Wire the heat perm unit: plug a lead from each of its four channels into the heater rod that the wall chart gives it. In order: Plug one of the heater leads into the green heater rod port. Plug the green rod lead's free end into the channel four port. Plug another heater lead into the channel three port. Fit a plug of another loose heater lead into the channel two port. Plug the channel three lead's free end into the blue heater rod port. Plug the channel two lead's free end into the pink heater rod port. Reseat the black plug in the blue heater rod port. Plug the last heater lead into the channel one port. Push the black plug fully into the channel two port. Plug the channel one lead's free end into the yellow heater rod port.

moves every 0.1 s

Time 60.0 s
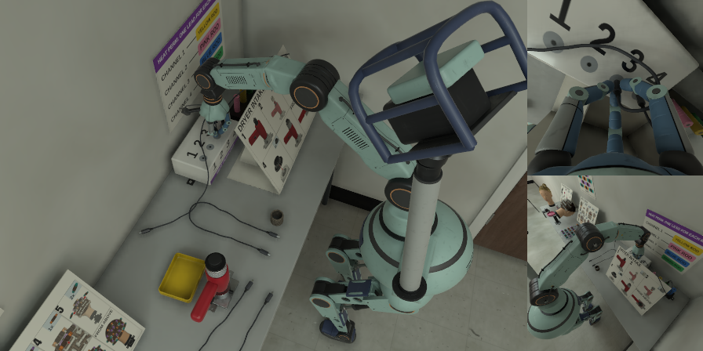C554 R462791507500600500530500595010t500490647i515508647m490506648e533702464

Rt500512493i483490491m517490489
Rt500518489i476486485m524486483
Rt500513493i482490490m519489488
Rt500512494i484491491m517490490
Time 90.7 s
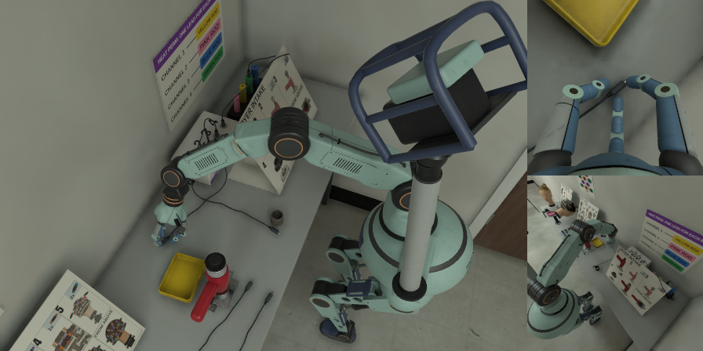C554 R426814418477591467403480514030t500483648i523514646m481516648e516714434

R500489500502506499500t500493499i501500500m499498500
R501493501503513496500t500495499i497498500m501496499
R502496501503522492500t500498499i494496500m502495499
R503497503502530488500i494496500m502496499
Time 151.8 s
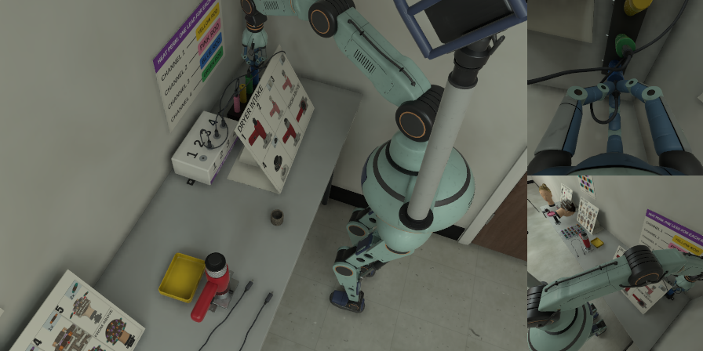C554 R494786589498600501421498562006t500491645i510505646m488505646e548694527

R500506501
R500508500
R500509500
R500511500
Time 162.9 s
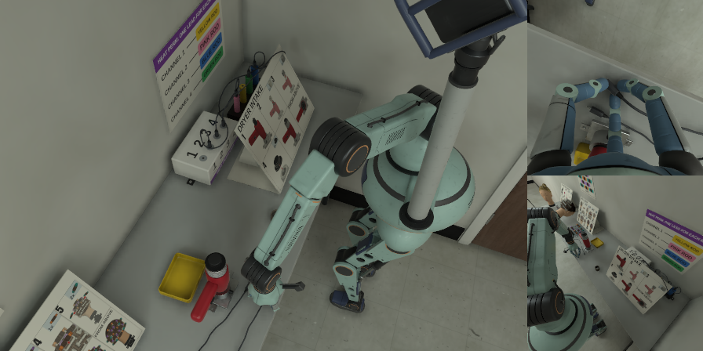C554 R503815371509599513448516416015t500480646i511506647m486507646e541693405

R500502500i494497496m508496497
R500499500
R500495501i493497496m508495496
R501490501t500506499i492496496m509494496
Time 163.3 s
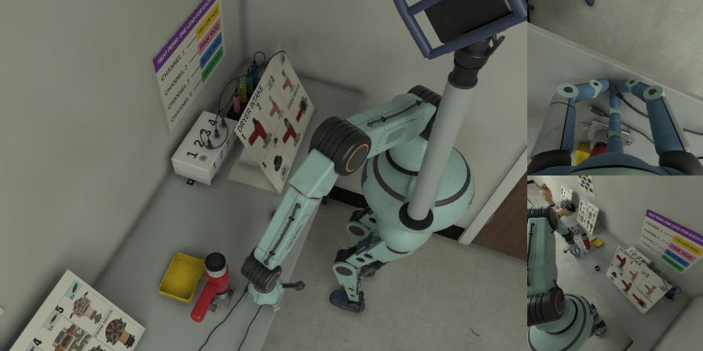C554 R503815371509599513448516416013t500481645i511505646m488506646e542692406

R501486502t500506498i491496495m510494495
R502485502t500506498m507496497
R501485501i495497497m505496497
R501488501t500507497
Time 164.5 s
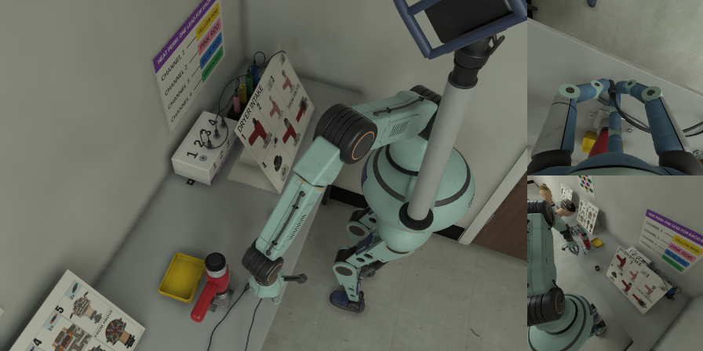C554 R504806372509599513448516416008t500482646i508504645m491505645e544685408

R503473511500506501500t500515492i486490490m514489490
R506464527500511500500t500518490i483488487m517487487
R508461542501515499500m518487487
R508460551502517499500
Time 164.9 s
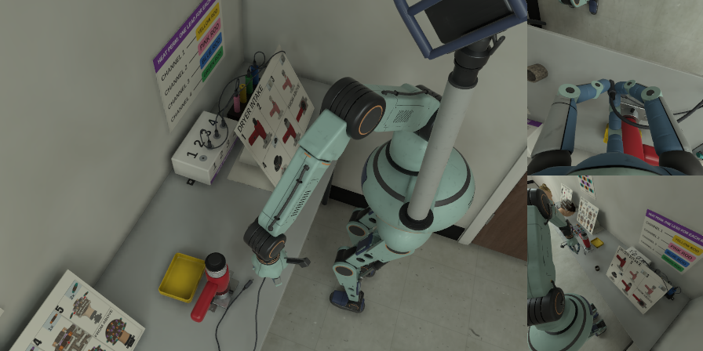C554 R507792383510599512435515425006t500483645i507503644m492504645e547671417

R506460553502517498500t500518490m517488487
R502459550501515498500
R497456548501514500500
R492454546500513501500i484488488m516487488
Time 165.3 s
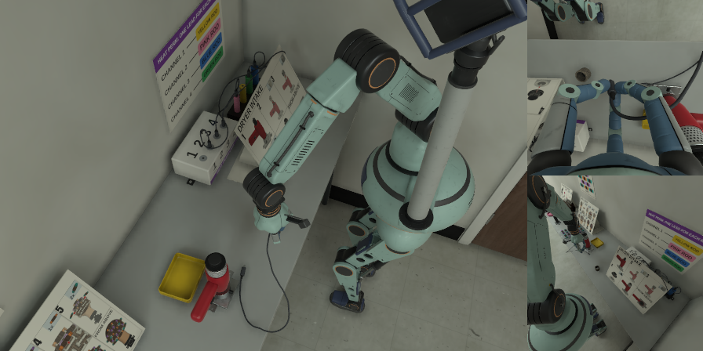C554 R508774405513599510420517442006t500483645i507503644m493504645e554655434

R487453544499512502500
R482454543499512503500
R478455544499512504500
R474459544498510506500
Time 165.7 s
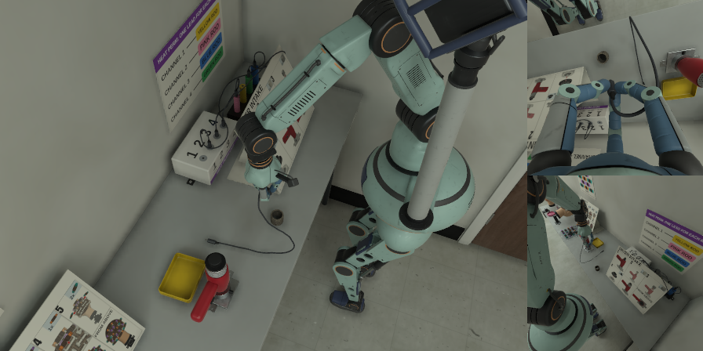C554 R501754424510599505410511458006t500483645i507503644m493504645e562645449

R471463544498509507500
R469467545498509507500i485488489m515487488
R466472546498509507500
R464476548498509508500
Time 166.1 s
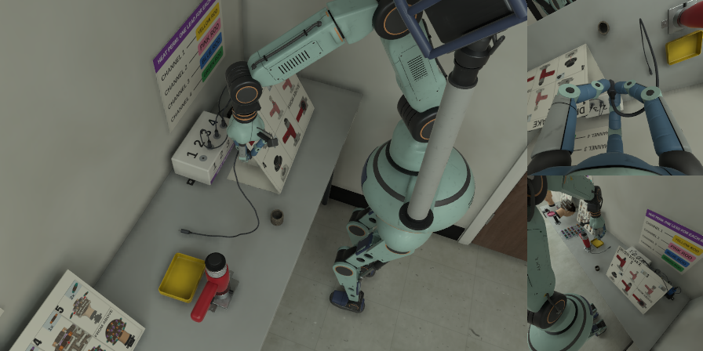C554 R488739444500600500404500471006t500483645i507503644m492504645e566642458

R462480548499509509500
R461486548499509510500
R459492548499508510500t500519489i486488489m515486488
R458502548499508510500t500517491i480490486m520489485
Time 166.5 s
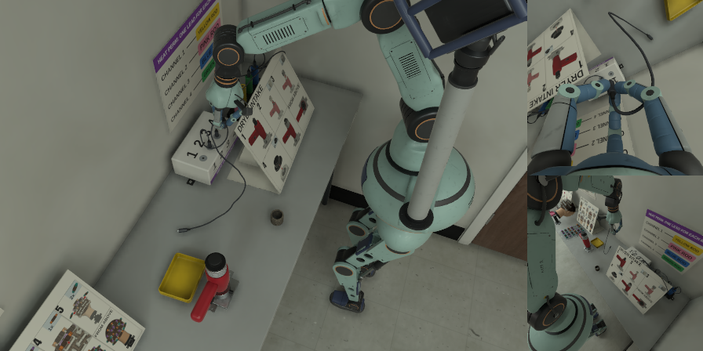C554 R471732465486599498402486483006t500483645i507503644m492504645e562644465

R458513545499508510500
R461528539500505507500
R467542530
R478555516501498500500
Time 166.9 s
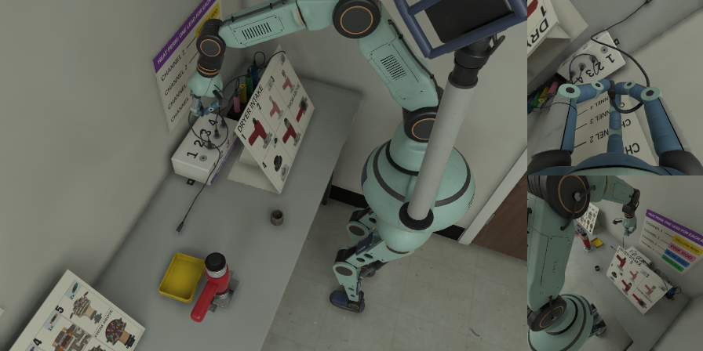C554 R454743482477597499403477491005t500483645i506504644m493504645e549654472

R489561504501497497500
R496556499501498497500
R499546498
R501535498500499500500
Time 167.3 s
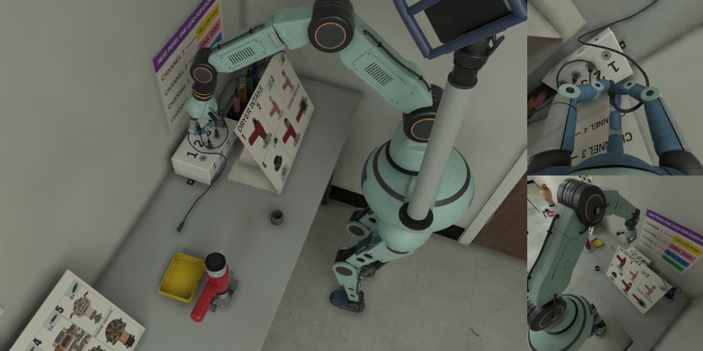C554 R451766484481598499403481488005t500483645i506504644m493504645e539664473

R501526499
R500517500
R500512500500501500500
R501507499
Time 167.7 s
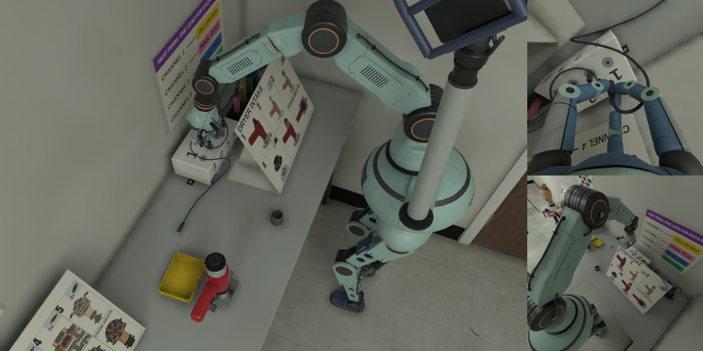C554 R451775484481598499403481488005t500483645i506504644m493504645e536668474

R500503499
hold
hold
hold
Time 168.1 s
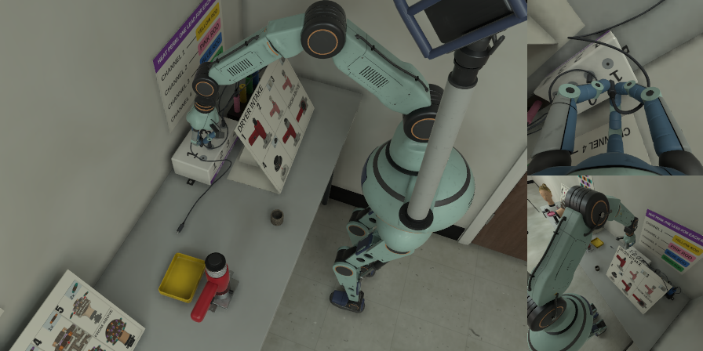C554 R451776483481598499403481488005t500483645i506504644m493504645e535668474

R500507500500500499500t500521489i477487482m524486481
R499515500500500498500t500522488i476486480m525485479
R498521500500500497500
R497522500500500496500
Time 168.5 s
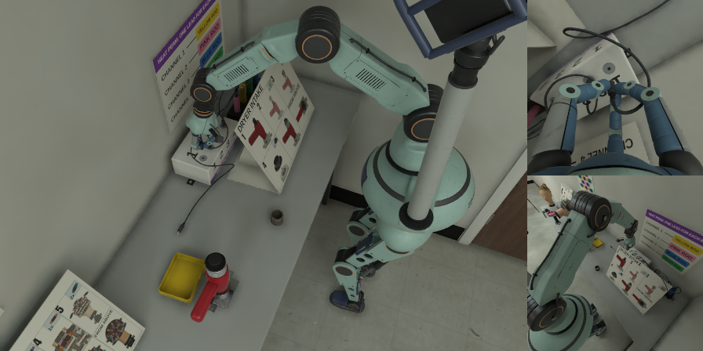C554 R451783483485599499402484488005t500483645i506504644m494505645e533672474

R498520499
R499515499
R500509500
R500505500
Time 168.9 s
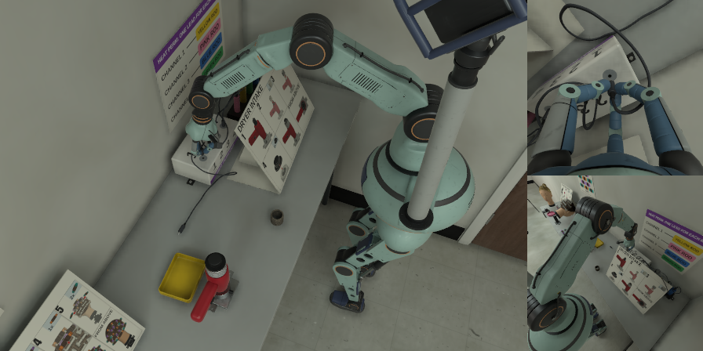C554 R450788483486599499402486488005t500483645i506504644m493505645e529677474

hold
hold
R500500500
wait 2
R500502500501500499500t500522487i475485479m526484478
R500504500
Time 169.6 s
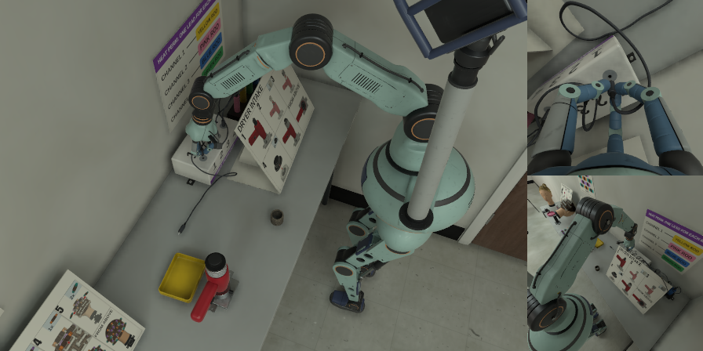C554 R450789483486599499402486488005t500483645i506504644m493505645e529678474

R500505499
R500504500
R501504500
R500504500
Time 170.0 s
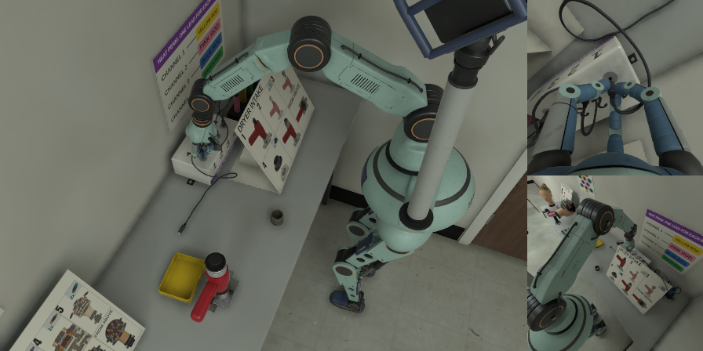C554 R450791483487599500402487488005t500483645i506504644m493505645e528679474

R500504500
R500503500
R500503500
R500504500
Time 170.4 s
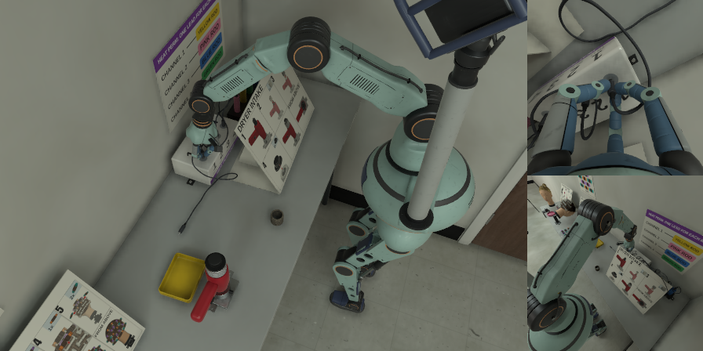C554 R450792483487599500402487488005t500483645i506504644m493505645e528679474

R500506500
R500508500
R500509500
R500511500
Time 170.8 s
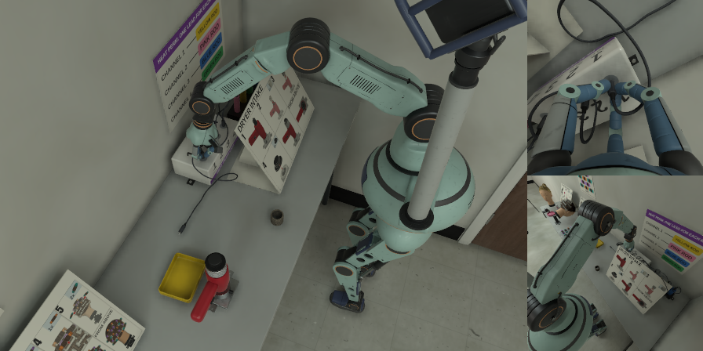C554 R450793483487599500402487488005t500484645i506504644m494505644e527680474

R499513500
R499513500
R499512500
R499513500
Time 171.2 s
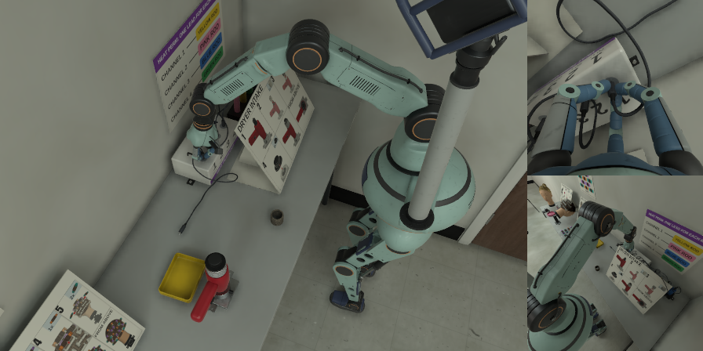C554 R450794483486599500402487488004t500484644i505504644m494505644e527681474

R499513500
R499513500
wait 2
R499514500
hold
R500509500
R500504500
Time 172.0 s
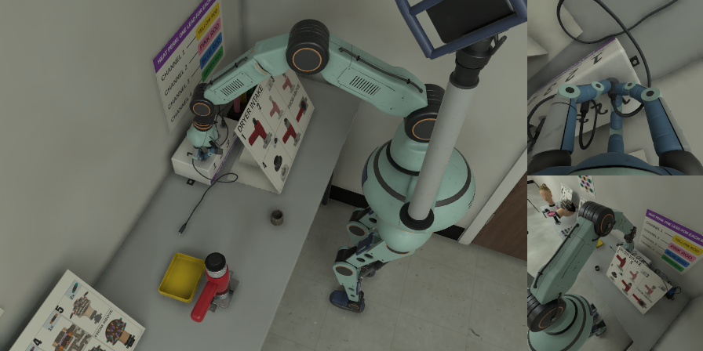C554 R450794483487599500402487488004t500484644i505505644m494506644e527681474

R500501500
R500498500
R500498500
R500498500
hold
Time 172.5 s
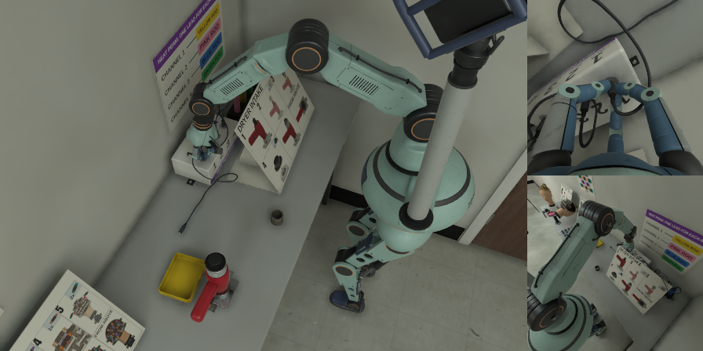C554 R450794483487599500402487488004t500484645i506504644m494506645e527681474

hold
R500499500t500519490i479487482m522485481
R501500500t500509496i492495493m508493492
Rt500496501i510504501m491503501
R502499500t500491502i516508503m484507502
R502498500t500490502i518508503m483507502
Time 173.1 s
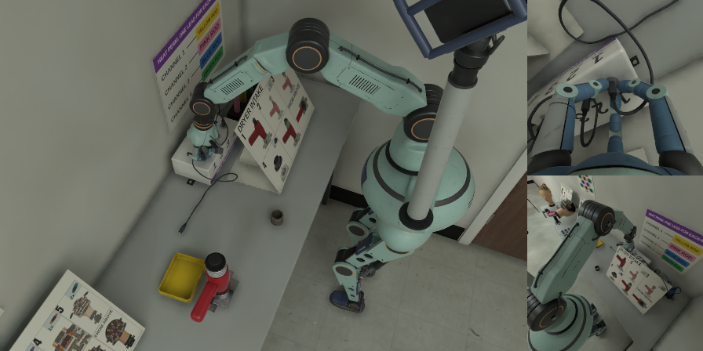C554 R451794483487599500402487488021t500478646i515509645m485509645e527680474

R502497500i512506502
R501492501t500498501i504503501m495502501
R501486501t500501500m500500501
R502479500i499500500
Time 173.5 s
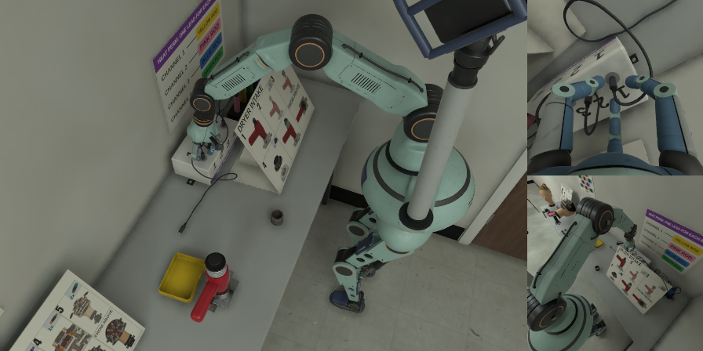C554 R451789483487599500402487488035t500475647i522513647m477513647e529678474

R502473500m501500500
R501471500
R500474500
R499481500
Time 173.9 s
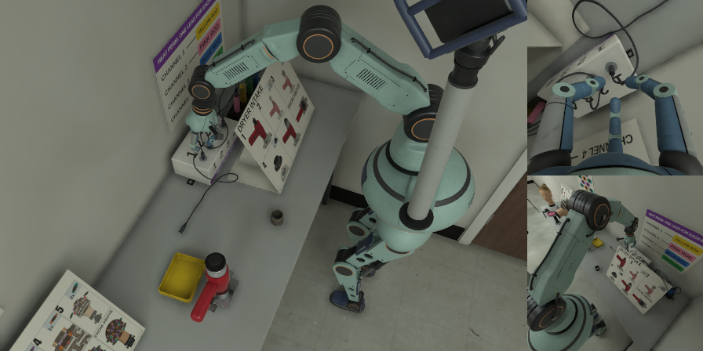C554 R452777483487599500402487488034t500475647i522513647m478513647e533671474

R499488500
R500495500
hold
hold
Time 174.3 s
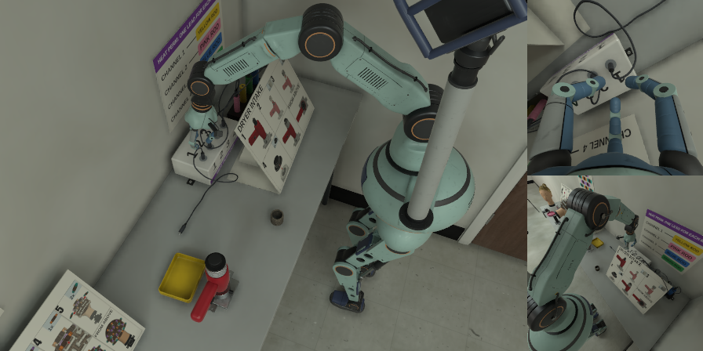C554 R452775483487599500402487488034t500475647i522513647m478513647e534670473

R502498506500507498500
R505496513500515496500
R507496519499520495500
R509498522498523494500
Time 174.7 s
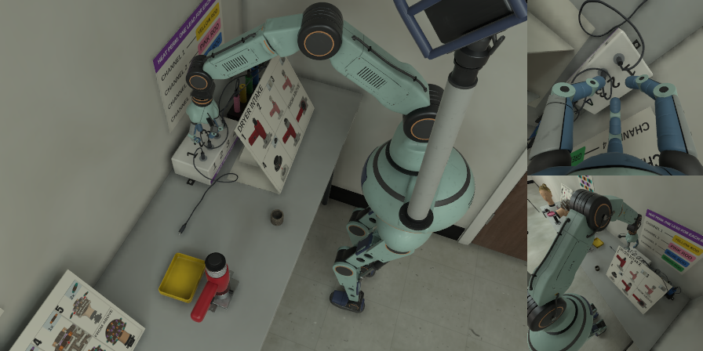C554 R454774489493600501401493511034t500475647i522513647m478513647e534670475

R508501521498522494500
R506505517499520495500
R504511510500515497500
R502516505500509498500
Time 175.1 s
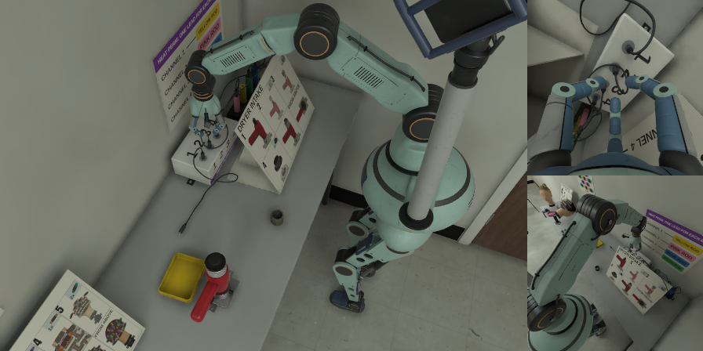C554 R457777496499600500407499537034t500475647i522513647m478513647e532674479

R501518502500504499500
R500518501
R500513500500500500500
R500509499
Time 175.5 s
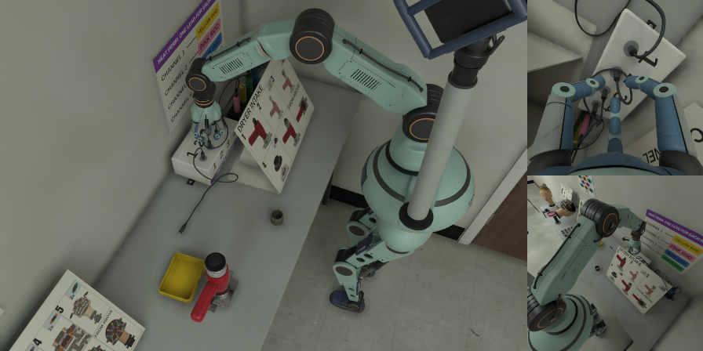C554 R457783496500600500408500539034t500475647i522513647m478513647e530677480

hold
R500501500
hold
hold
R500506499t500501500i499499500m501499500
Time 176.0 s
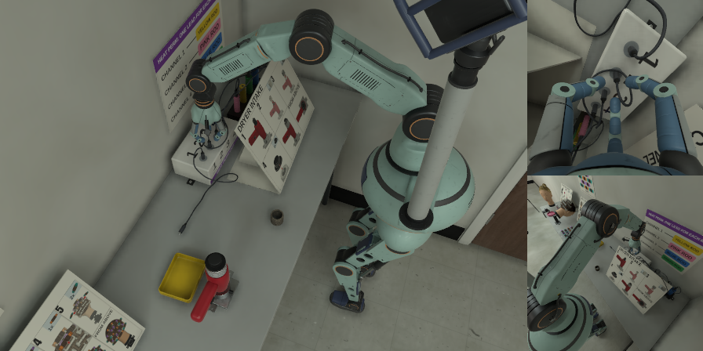C554 R457784496500600500408500539034t500475647i522513647m478513647e530678480

R499512497t500505498i494496497m507496497
R499515497t500501500i499499500m501499500
R500514499t500506498i493496497m508496497
R500510500t500499501i502501501m498501501
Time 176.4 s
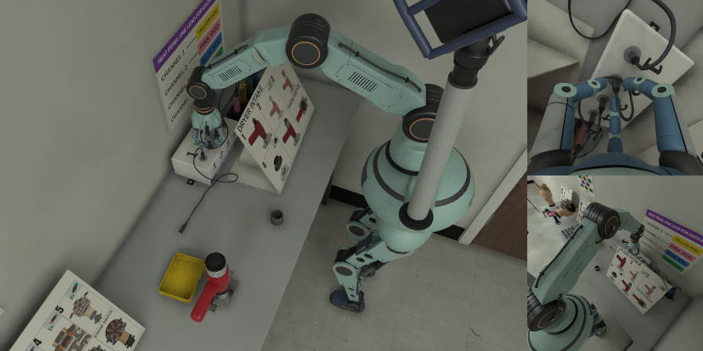C554 R457790495500600500408500539024t500479646i518510645m483510645e528681480

R500508500i501501501
R501505500
R500503500
hold
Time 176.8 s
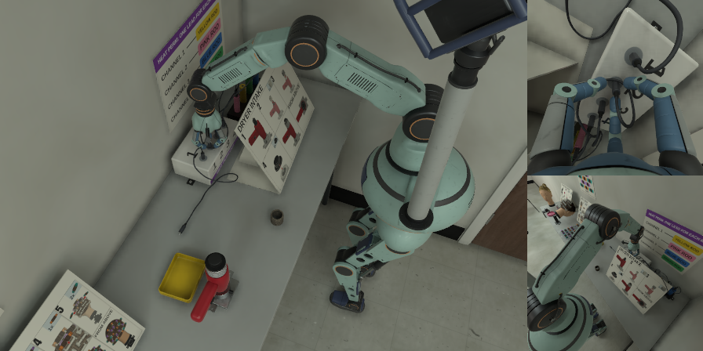C554 R457792495500600500408500539029t500477647i520511646m480511646e527682480

hold
hold
Rt500505500i496498500m504498500
hold
Rt500505500i496498500m504498500
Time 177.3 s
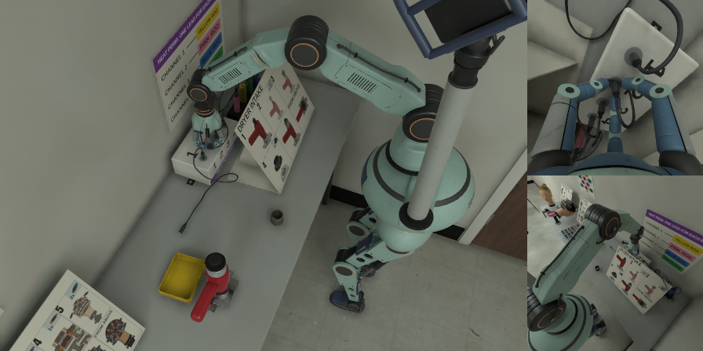C554 R456792495500600500408500539022t500481647i517510646m483510646e527682480

Rt500505500i496497500m504498500
Rt500505500i496497500m504498500
Rt500505500i496497500m504498500
Rt500505500i496498500m504497500
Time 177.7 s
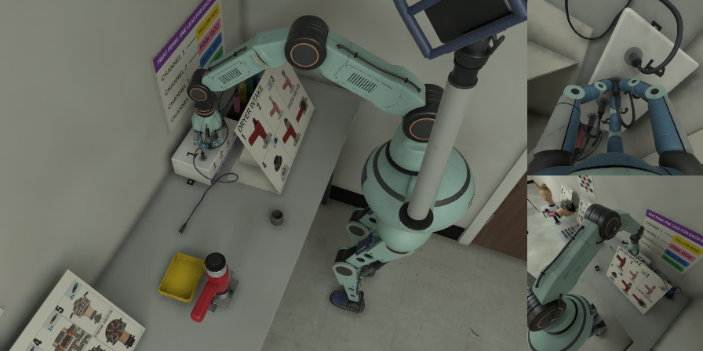C554 R456792495500600500408500539012t500487647i513507647m487508647e527682480

Rt500505500i496498500m504497500
Rt500505500i495498500m500499500
Rt500504498i495497497m505497497
Rt500511494i486492491m515492491
Rt500513492i483490488m519489488
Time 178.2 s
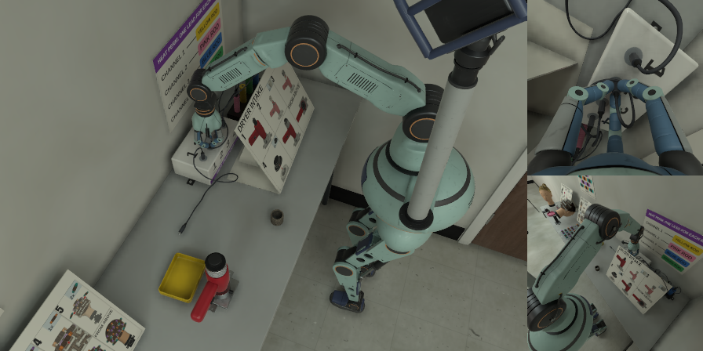C554 R457792495500600500408500539008t500490647i511506647m488507647e527682480

Rm518490489
hold
R500499500
R500497500
R500495500
R500493500t500513492i483491488m518489488
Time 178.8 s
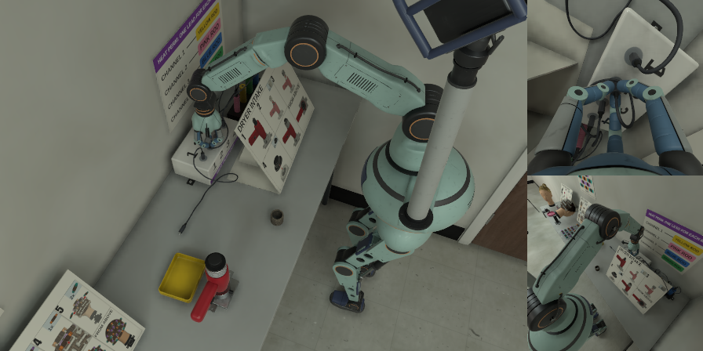C554 R457792495500600500408500539007t500490646i510506646m489507646e527682480

R500490500t500515491i481489487m520488487
R500488500t500517489i478488484m522487484
R501492500t500515491i481489487m521488486
R501498500t500511493i484492490m517490489
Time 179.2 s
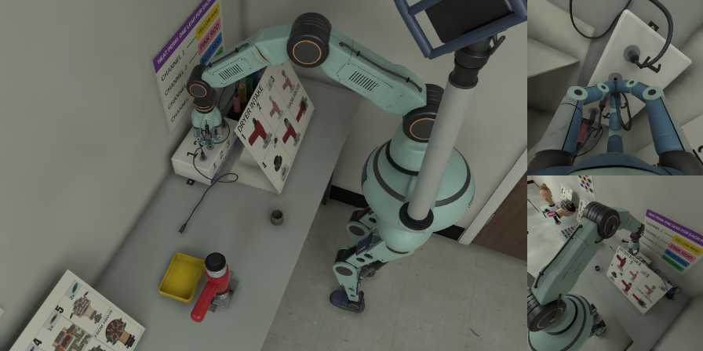C554 R457788495500600500408500539006t500491646i510506646m489507646e528680480

Rt500511494
R500500500
Rm517491490
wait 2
R500502500501500503500t500516491i480489486m521488486
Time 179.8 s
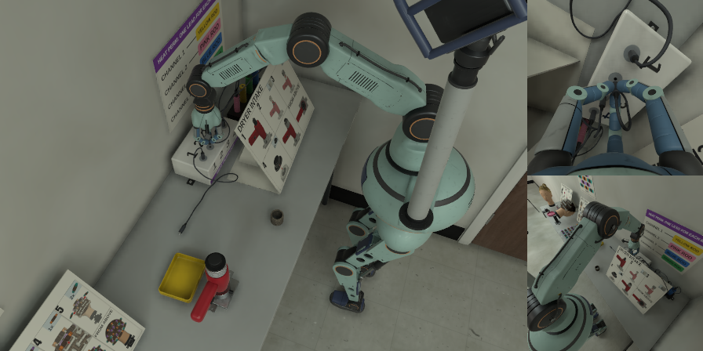C554 R457788495500600500408500539007t500490646i510506646m489507646e528680479

R501504500502500505500t500517490i478489485m522487484
R502505500501500504500m523487484
R501505500
R500505500
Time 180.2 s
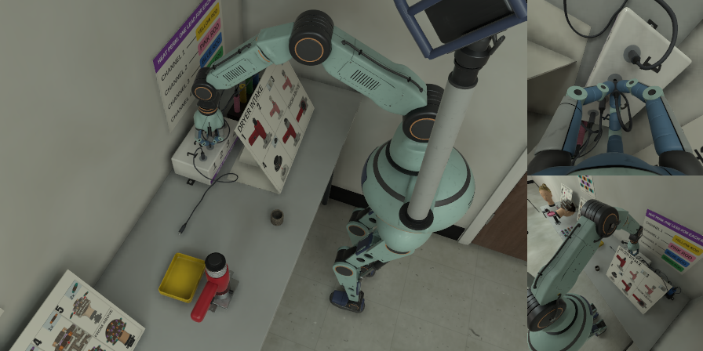C554 R457790495495600502408494539006t500490646i510505646m489507646e529678479

R500504500
R500504500
R500504500
R500506500t500519489i475487482m525486482
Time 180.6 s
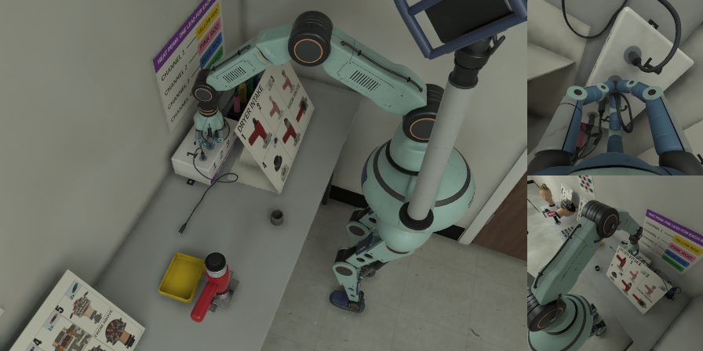C554 R457791495495600502408494539006t500491646i510506646m489507646e529679479

R500508500t500521486i473486478m528484478
R500509500t500523485i470484476m530483475
R500511500
R500513500m530483476
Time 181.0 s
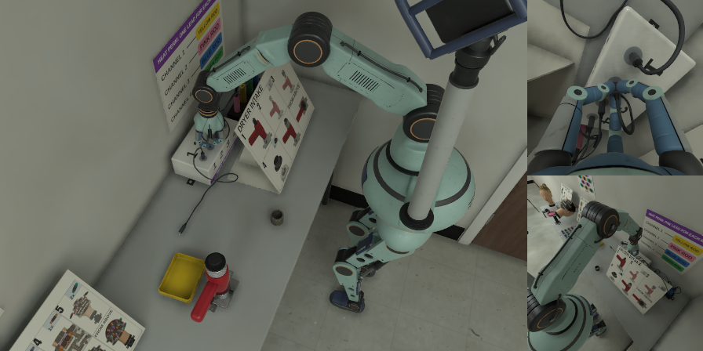C554 R457793495494600502408494539005t500491645i510505645m489507645e529680479

R500514500t500523485i471484476m530482476
R499512500
R499513500
hold
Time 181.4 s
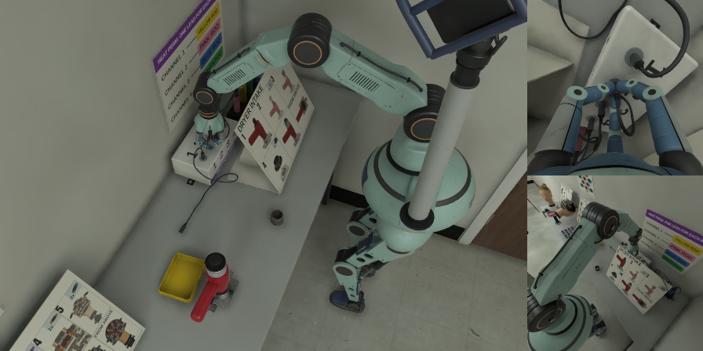C554 R457794495494600502408494539005t500491645i510505645m489507645e528681479

hold
R500514500
hold
R500510500
R500504500
R500501500
R500498500
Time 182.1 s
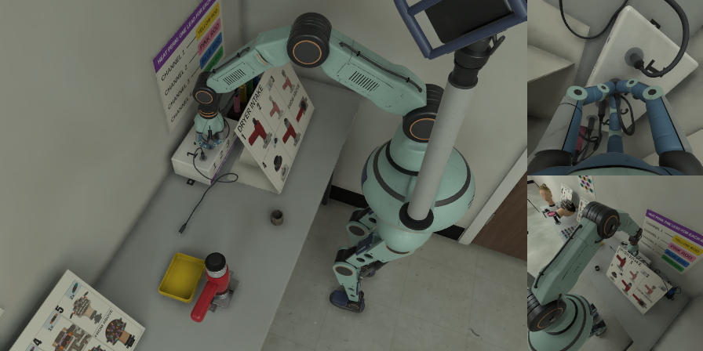C554 R457793495495600502408494539005t500491645i510505645m489507646e529680479

R500497500
Rt500521487i473485479m528484479
R500498500t500522486i472485478m529483477
Rt500523485i471484476m530483476
Rt500518489i477487483m524486483
R500499500t500506497i491495496m509495496
R500500500t500499500i501501500m499500500
Rt500497500i503502500m497502500
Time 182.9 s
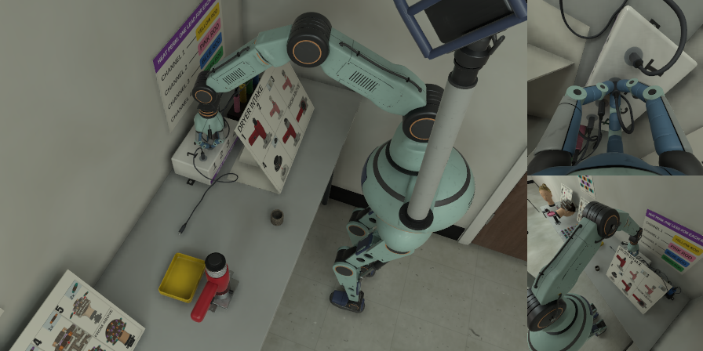C554 R457793495495600502408494539008t500490646i511505646m488507647e529680479

Rt500496499i504502499m496503499
R500499500t500488500i509506500m491506500
R500496500t500488500m492504500
R501491500t500492501i506504501m495502501
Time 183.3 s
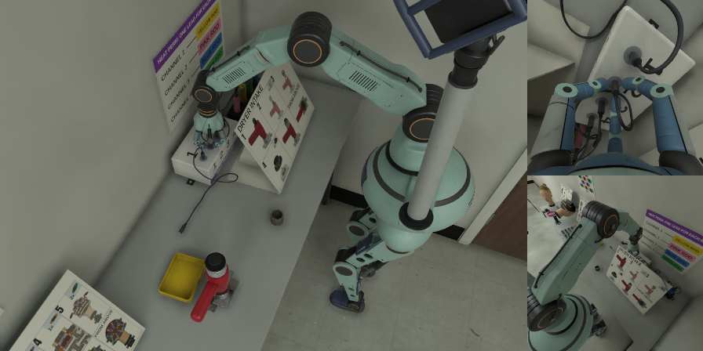C554 R457792495495600502408494539029t500478646i519511646m480512646e529679479

R501486500
R500478500
R500471500
R500469500
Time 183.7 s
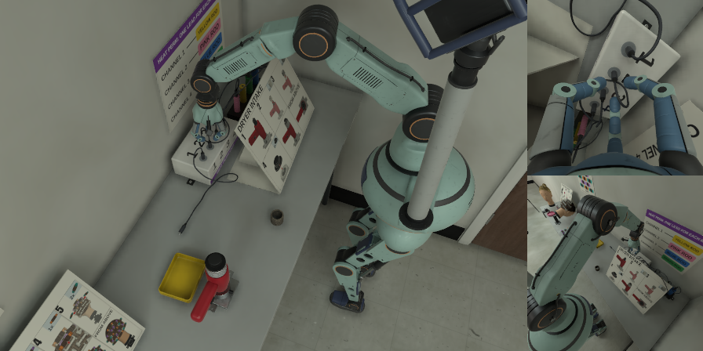C554 R457781495494600502408494539031t500477646i520511646m479512647e532674479

R500472500
R500479500
R500486500
hold
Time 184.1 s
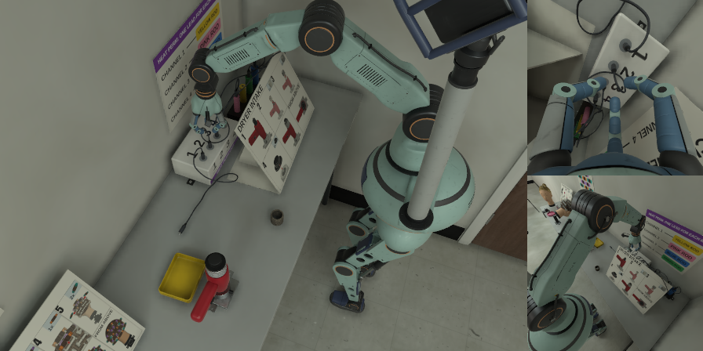C554 R457773495495600502408494539031t500477646i520511646m479512647e535670478

R500498500
hold
hold
R502494505500509499500
R504489511500519499500
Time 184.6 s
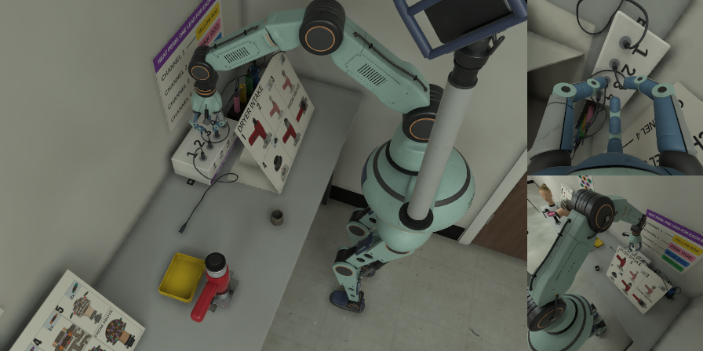C554 R457771497496600502412495547031t500477646i520511646m479512647e535669478

R508490521499529499500
R512495529498538498500
R513496534498542499500
R513495533499541499500
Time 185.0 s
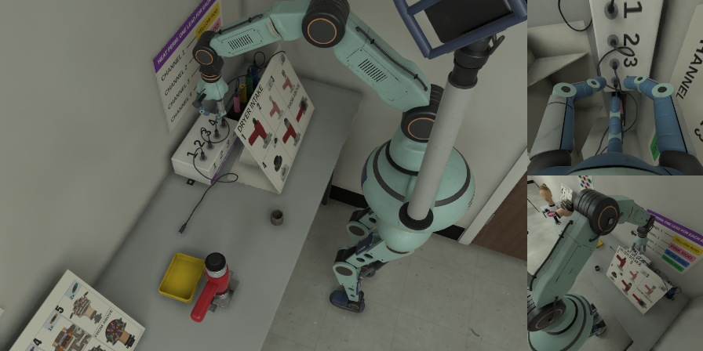C554 R463768509498600501451498587030t500477646i520511646m479512647e538668484

R511496528499537499500
R508498522499530499500
R506500515499522499500
R503501509500515500500
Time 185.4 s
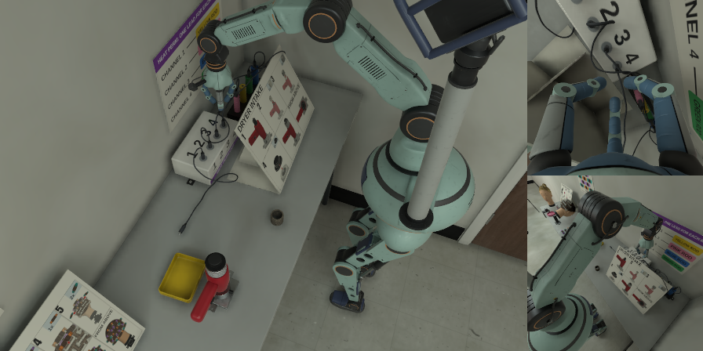C554 R466767517500600500490500599030t500477646i520511646m479512647e539668488

R502502505500509500500
R501502502500505500500
hold
hold
hold
